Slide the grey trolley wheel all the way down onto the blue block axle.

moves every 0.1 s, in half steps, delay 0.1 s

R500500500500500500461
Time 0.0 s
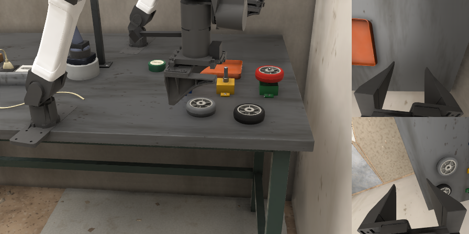C528 R499599455499600502532499595075 L544603595499600499530501595075

R508504515
R522512539497496500500
R534516574496492499500
R547516611494484498500
R552520633496480499500
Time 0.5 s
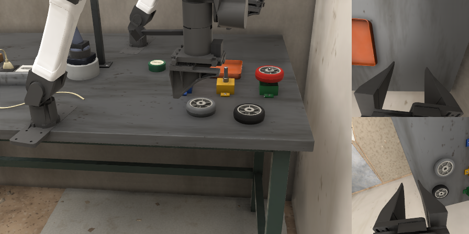C528 R501599460499600501529499596036 L544603595499600499530501595075

R551524641496478502500
R551524638496480502500
R553520632496480499500
R545518614496484499500
R536514588496488499500
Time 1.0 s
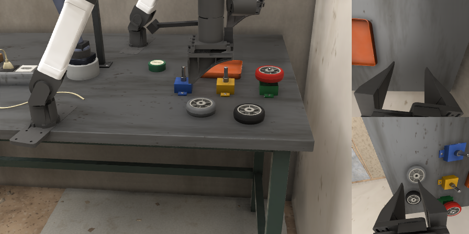C528 R509602486499600500511500599036 L544603595499600499530501595075

R523512556496494502500
R512510529
R507508511496502505500
hold
hold
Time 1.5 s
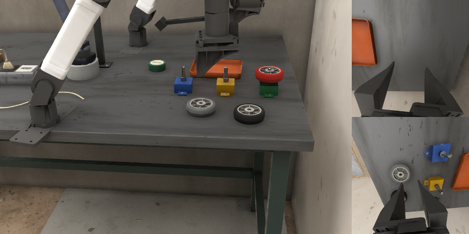C528 R513603496501600500506500600036 L544603595499600499530501595075

R506506492497526497500
R513508488498550490500
R514512483496576489500
R514516478496598486500
R514510475494612485500
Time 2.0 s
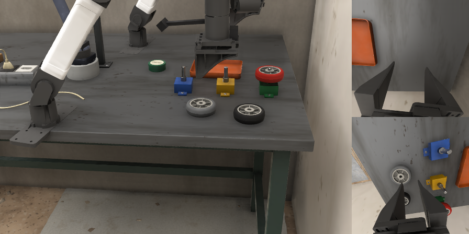C528 R513606495500600500522500598036 L544603595499600499530501595075

R518502476493620481500
R520498480491622479500
R520502483490624481500
R519508484490624484500
R517510483490626487500
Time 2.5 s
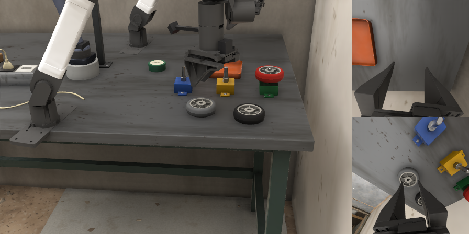C528 R513609492502600495574502568036 L544603595499600499530501595075

R517510480490626487500
R515510479490626487500
R518508476489628485500
R518510476489624488500
R513522472489600491500
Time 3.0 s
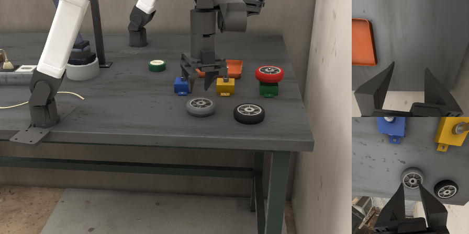C528 R513613490498599489599504511036 L544603595499600499530501595075

R509536471491572498500
R504534474
hold
hold
R505512488
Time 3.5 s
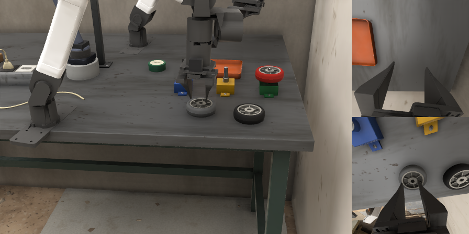C528 R513617488494599488597503476036 L544603595499600499530501595075

hold
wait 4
R502512488496500499500
R502516488494496498500
R505518488494494498500
R502520488494494498500
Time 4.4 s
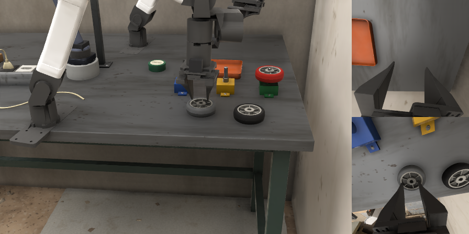C528 R514618487495599487597502475036 L544603595499600499530501595075

R501524490
R499532492496496502500
R495536493
R495538493
R494538495
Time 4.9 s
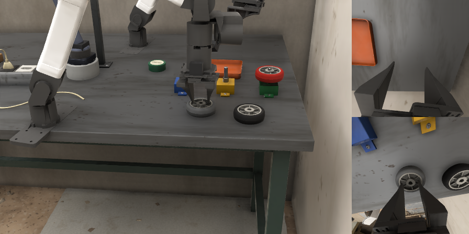C528 R514620487496599486597500476036 L544603595499600499530501595075

R491536495496496505500
hold
hold
hold
R492526494498498506488
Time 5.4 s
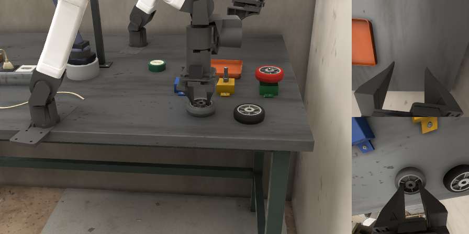C528 R514622487497599486597500477036 L544603595499600499530501595075

hold
hold
hold
R491518495498496506493
R490476499497484503500
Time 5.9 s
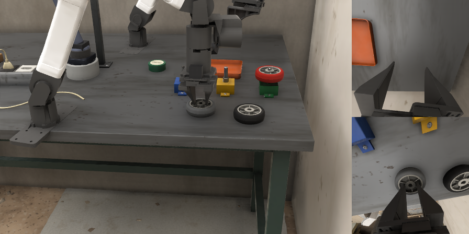C528 R514622487497599486597500477027 L544603595499600499530501595075

R490432502499468502500
R489414507502440504500
R495406509505412504504
R500406513507388501500
R491416516506372502500
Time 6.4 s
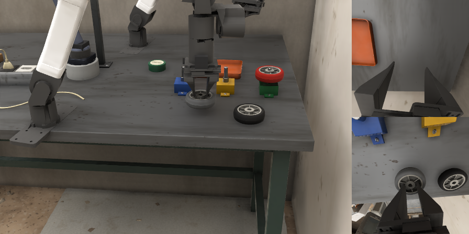C528 R514614488499599486600501497026 L544603595499600499530501595075

R483424523506362505500
R483430533505358507500
R486442548503356505500
R486460559503356505500
R484482565504358508500
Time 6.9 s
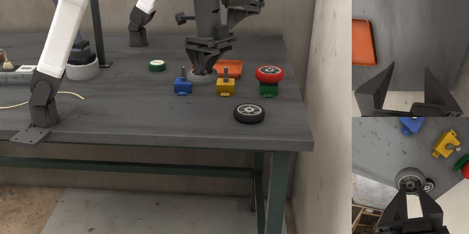C528 R515600491510599490578498562026 L544603595499600499530501595075

R482498568502358510500
R484504568502360510500
R487504568502360507500
R490502568503360505500
R493502567502360504500
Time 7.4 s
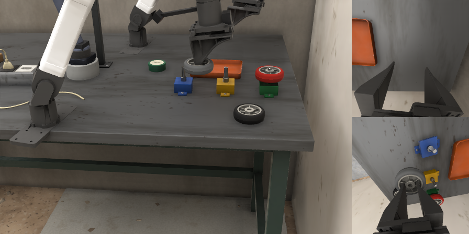C528 R513599503512599498515500599026 L544603595499600499530501595075

R491502566502360504500
R491504566502360504500
R491504566503362505500
R493504567503362505500
R493506567503362505500
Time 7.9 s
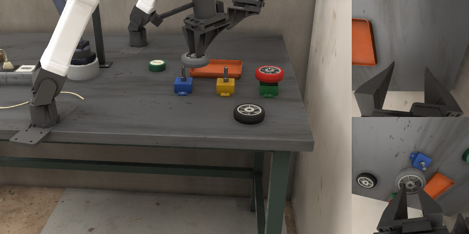C528 R511599515510599507445500583026 L544603595499600499530501595075

R491506569502362504500
R490508570502362504500
R493508570502366504500
R495506564500386503500
R499506554500412503500
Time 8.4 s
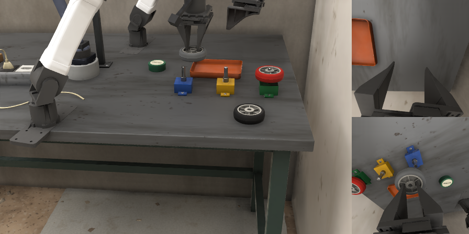C528 R510599528502599511402500519026 L544603595499600499530501595075

R499506536500440503500
hold
hold
hold
hold
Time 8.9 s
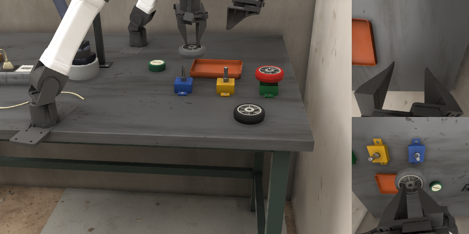C528 R510599532499599511400500496026 L544603595499600499530501595075

hold
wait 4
R501502493503498500500
R500500479504500495500
R493502465
R483502455505502494500
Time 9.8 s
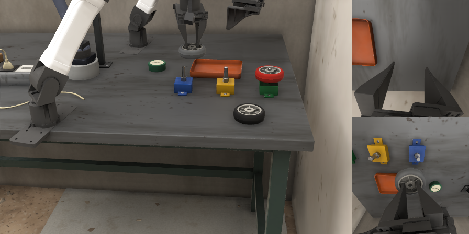C528 R509601531498599511400499495026 L544603595499600499530501595075

R482488450508502491500
R481480455
R480484462509500492500
R485490474
R493492486
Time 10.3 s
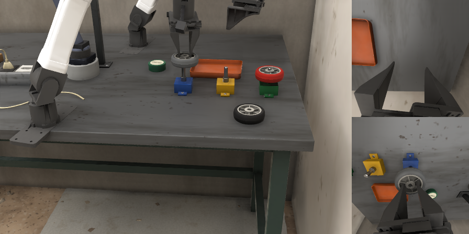C528 R504602521497599510400498498026 L544603595499600499530501595075

R501492496508498494500
hold
hold
hold
hold
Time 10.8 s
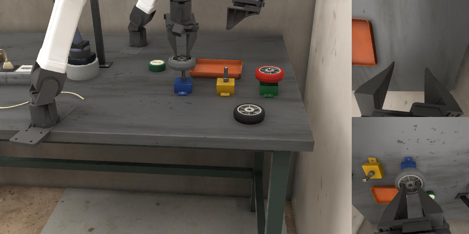C528 R503603520497599511400498497026 L544603595499600499530501595075

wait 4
R516506506502500494500
R529522509501500493500
R536526510501500490500
R541526511502500488500
R543526511502500488500
R542528512
R522534505500500500500
R497542500498500512500
R491544498497500513500
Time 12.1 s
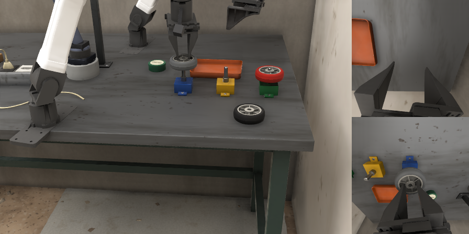C528 R504604521499599511400499497026 L544603595499600499530501595075

hold
hold
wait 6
R500512500503500500509
R506502502506500492500
R506508502506500490500
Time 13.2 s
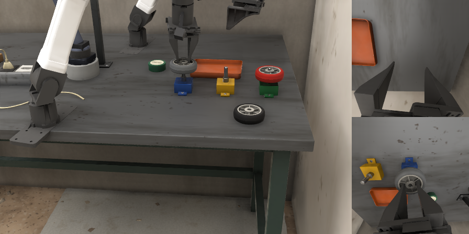C528 R504606521496599510400496498026 L544603595499600499530501595075

R507516504
R507524504
R505524504506500492500
R502522504
R500518506507500495500
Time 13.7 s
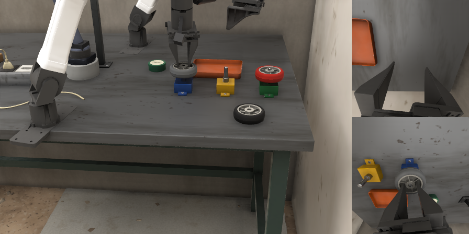C528 R504609521498599511400498498026 L544603595499600499530501595075

hold
hold
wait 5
R500506503504500498510
R500506503504500498508
hold
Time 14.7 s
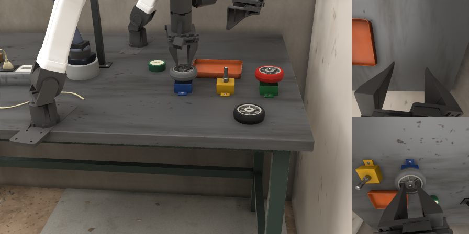C528 R504611521499599512400500498028 L544603595499600499530501595075

hold
R500494503
R500474503
R499452502
R497430500503500497500
R496416499501500498500
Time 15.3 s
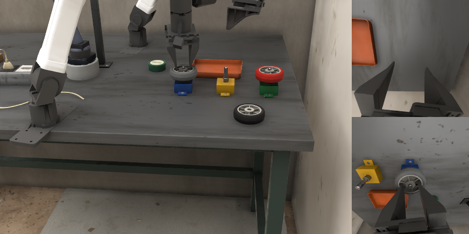C528 R504609521499599512400500498034 L544603595499600499530501595075

R494418498499500504500
R491424498496500507540
R494430500498500506500
R494446500498500506500
R491474498
